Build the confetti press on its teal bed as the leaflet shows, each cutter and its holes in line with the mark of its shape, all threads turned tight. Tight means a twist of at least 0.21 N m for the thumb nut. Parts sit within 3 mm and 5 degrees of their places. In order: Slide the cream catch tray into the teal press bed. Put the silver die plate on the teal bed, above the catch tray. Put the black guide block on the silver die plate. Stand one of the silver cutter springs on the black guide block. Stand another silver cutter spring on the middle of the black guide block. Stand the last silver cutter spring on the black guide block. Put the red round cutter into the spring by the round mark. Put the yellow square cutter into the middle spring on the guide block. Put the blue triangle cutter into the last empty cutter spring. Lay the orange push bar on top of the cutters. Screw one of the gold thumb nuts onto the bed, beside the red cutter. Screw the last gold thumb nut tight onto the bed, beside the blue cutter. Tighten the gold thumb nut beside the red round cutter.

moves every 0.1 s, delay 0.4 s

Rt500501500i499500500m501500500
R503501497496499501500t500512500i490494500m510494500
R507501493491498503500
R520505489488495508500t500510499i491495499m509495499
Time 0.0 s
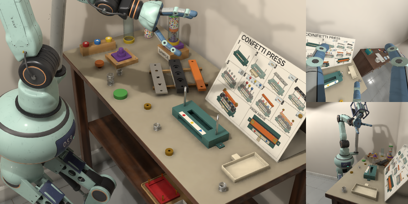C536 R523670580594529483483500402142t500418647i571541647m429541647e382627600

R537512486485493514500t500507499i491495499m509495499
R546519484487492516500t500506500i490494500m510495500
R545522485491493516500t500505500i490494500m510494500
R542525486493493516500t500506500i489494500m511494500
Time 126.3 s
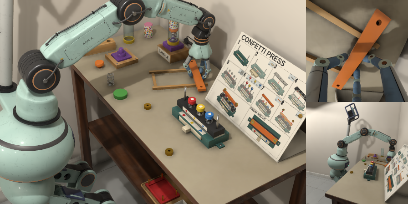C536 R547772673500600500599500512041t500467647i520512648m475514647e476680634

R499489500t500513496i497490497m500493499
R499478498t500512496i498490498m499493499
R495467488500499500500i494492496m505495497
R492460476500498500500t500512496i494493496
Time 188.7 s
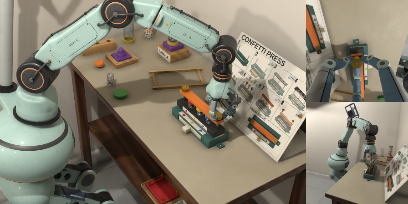C536 R553748570500600499400500506021t500481646i516509646m484510646e472659588

R500500500500447500500t500495500i505502500m496503500
R500500500500445500500t500493500i507503500m495503500
R500500500500444500500t500495500i505502500
R500500500500445501500t500498500
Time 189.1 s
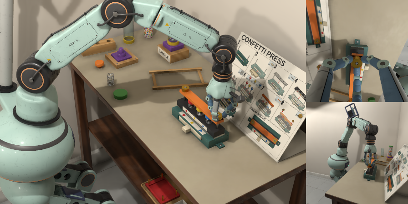C536 R553748570500600499402500480025t500480647i516511647m482510647e472659588

R500500500500445501500
R500500500501444500500
R500500500501444500500
R500500500500445500500
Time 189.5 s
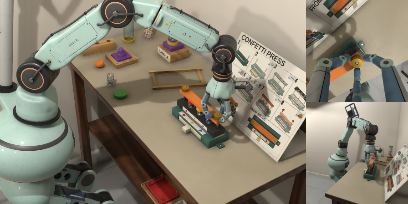C536 R553748570501600499441500420036t500473647i522513647m478513647e472659588

R500500500500444500500
R500500500500444500500
R500500500500444500500
R500500500500444501500
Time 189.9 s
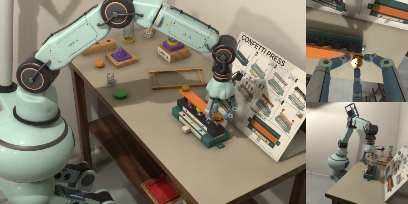C536 R553747570500600500520500402038t500473647i523513647m477514647e472659588

R500500500500445501500
R500501500500445500500
R500500500500445500500
R500500500500444500500
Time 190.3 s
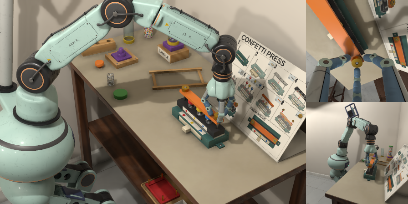C536 R553747570500600499592499460038t500473647i523513647m477514647e472659588

R500500500500445500500
R500500500500445500500
R500500500500445501500
R500500500500445501500
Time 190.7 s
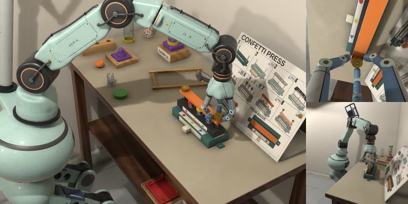C536 R553747570500600499591500541038t500473647i523513647m477514647e472659588

R500500500500444500500
R500500500500445500500
R500500500500444500500
R500500501500444500500
